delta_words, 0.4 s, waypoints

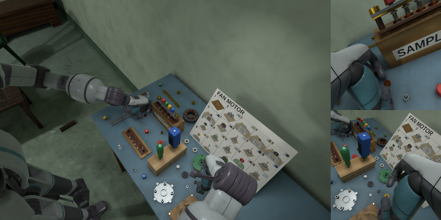R 115 771 279, -29 95 -11, 30 20 93, 15, tips 24 33 133, 26 83 135, 8 54 93. L -139 993 747, 12 99 -8, -74 4 -67, 12, tips 24 -35 133, 26 -81 135, 9 -54 93. Base. Camera 999, -1 79 62, 100 2 0

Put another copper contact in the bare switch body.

R right 0 close 1t500499500i500500500m501500500 L right 2 down 12 away 1 close 1t500501500i500501500m500500499 B500500500
